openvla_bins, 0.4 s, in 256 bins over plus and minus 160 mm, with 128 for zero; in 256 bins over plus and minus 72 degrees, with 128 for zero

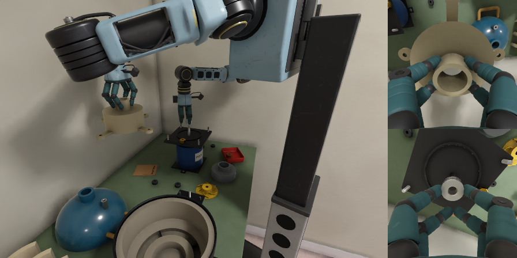R -44 -43 953, 1 91 41, 18 40 -90, 25, tips 18 -20 131, 19 21 131, -19 9 127, -19 -7 128. L -256 -92 703, 1 92 40, -46 36 -81, 30, tips 18 23 130, 19 -23 130, -19 -24 130, -19 24 130. Base. Camera 594, -1 -91 -40

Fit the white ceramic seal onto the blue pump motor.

128 141 134 128 128 128 24 128 124 129 128 135 130 128 134 130 128 122 130 128 128 128 128 128 128 33 128 128 127 128 129 128 128 128 128 128 128 128 128 128 128
